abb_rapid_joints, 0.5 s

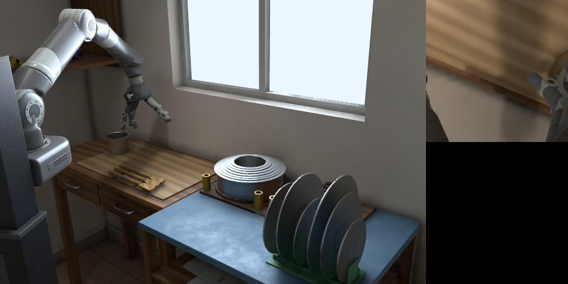R joints 6 53 4 69 -35 72 -95, 735 -97 174, -4 -17 -98, 19 97 -18, 148, tips 0 -112 163, 30 103 172, 0 59 178, -30 102 172. Torso joints 789. Base. Camera -953 -818 721, 91 23 -34, 23 -97 -4
MoveAbsJ [6.1,52.9,3.5,68.7,-34.8,71.8,-95.4], vmax, fine, tool0;
g_MoveTo 147.6;
Set_thumb [0.0,-112.1,163.0];
Set_index [30.3,103.2,171.7];
Set_middle [0.0,58.8,178.2];
Set_ring [-30.3,101.5,172.5];
Set_torso [789.4];
Set_base [0.0,0.0,0.0];

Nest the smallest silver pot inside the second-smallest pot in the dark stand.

MoveAbsJ [0.4,59.3,5.3,57.4,-37.3,76.8,-100.3], vmax, fine, tool0;
Set_thumb [0.0,-112.2,162.9];
Set_index [30.3,103.3,172.2];
Set_middle [0.0,59.0,177.9];
Set_ring [-30.3,101.4,172.6];
Set_base [0.1,0.0,0.0];
